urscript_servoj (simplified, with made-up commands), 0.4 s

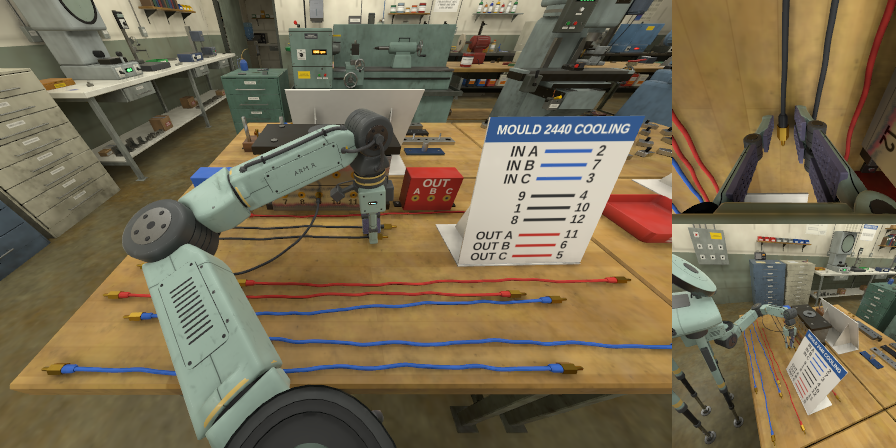R joints -32 99 69 111 -110 -98 21, 608 -210 22, -4 -14 -99, 97 -25 0, 26. Torso joints 538. Base. Head -14 41. Camera 238 -21 406, 73 -19 -66, -25 -97 0
servoj([-0.5632, 1.7332, 1.2021, 1.9408, -1.9195, -1.7159, 0.3617])
rq_move(200)
set_torso([0.538])
set_base([0.000, 0.000, 0.0000])
set_head([-0.2511, 0.7205])

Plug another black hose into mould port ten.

servoj([-0.5674, 1.7217, 1.2107, 1.9482, -1.9080, -1.7105, 0.3638])
rq_move(255)
set_base([0.000, 0.000, 0.0001])
set_head([-0.2519, 0.7181])
